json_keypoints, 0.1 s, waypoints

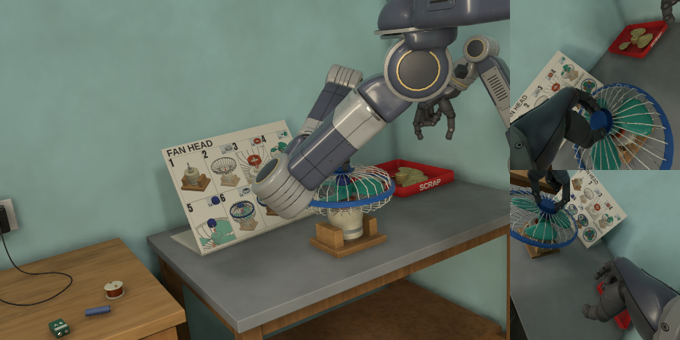R 414 -170 226, 0 0 -100, 86 50 0, 37, tips 15 11 124, 15 82 125, 6 44 74, -10 40 66, -21 39 60. L 442 110 208, 1 0 -100, -94 34 -1, 33, tips 16 -23 124, 25 -70 126, 6 -71 126, -10 -43 56, -22 -42 51. Base. Camera -560 848 541, 86 -43 -25, -47 -87 -12
{"right": {"points": [414.6, -170.1, 346.2, 389.9, -184.6, 226.2, 438.8, -156.0, 226.1], "thumb": [14.9, 11.1, 123.9], "index": [14.9, 82.0, 125.5], "middle": [5.8, 43.5, 73.8], "ring": [-9.9, 40.3, 65.8], "little": [-21.2, 38.8, 60.0]}, "left": {"points": [441.6, 110.9, 327.7, 417.2, 119.3, 207.5, 467.3, 101.4, 207.9], "thumb": [16.3, -22.6, 124.4], "index": [25.2, -70.4, 125.6], "middle": [6.4, -71.2, 125.6], "ring": [-9.9, -43.0, 55.6], "little": [-21.6, -41.7, 51.2]}, "base": [0.0, 0.0, 0.000]}

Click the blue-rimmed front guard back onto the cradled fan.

{"right": {"points": [414.4, -169.7, 346.9, 389.4, -184.4, 226.9, 439.2, -155.3, 226.9], "thumb": [14.9, 10.7, 123.9], "index": [14.9, 82.7, 125.4], "middle": [5.8, 43.5, 73.9], "ring": [-10.0, 39.3, 64.7], "little": [-21.7, 39.6, 59.2]}, "left": {"points": [441.0, 109.9, 329.1, 423.5, 117.1, 209.1, 459.1, 104.3, 209.1], "thumb": [18.8, -42.1, 118.9], "index": [22.7, -58.9, 122.6], "middle": [5.9, -61.3, 122.6], "ring": [-10.1, -42.8, 55.5], "little": [-21.1, -40.7, 52.0]}, "base": [-0.3, -0.1, 0.000]}
